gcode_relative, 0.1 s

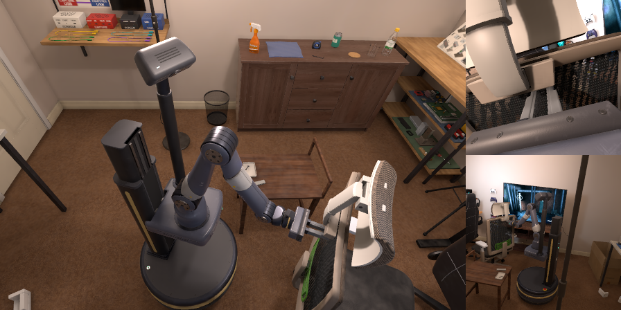R 604 -49 955, 99 -14 5, -14 -99 0, 15. Base. Camera 369 -525 1783, -16 65 -74, 96 27 4

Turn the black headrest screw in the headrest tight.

G91 G1 X12.7 Y-0.5 Z0.6
